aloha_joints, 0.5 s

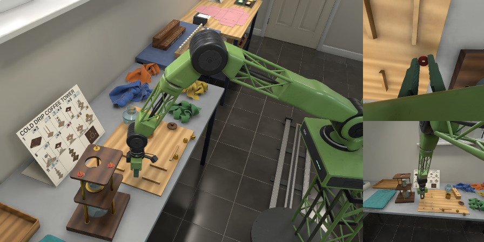R joints -5 64 91 0 24 0, 934 72 50, 0 0 -100, -8 100 0, 19. Torso joints 816. Base. Camera 816 1062 1189, -4 -78 -63, -99 -3 10
[-0.082, 1.125, 1.587, -0.001, 0.427, 0.000, 0.19, 0.816, 0.000, 0.000, 0.000]

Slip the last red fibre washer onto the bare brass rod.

[-0.083, 0.978, 1.616, 0.000, 0.548, 0.000, 0.00, 0.816, 0.000, 0.000, 0.000]
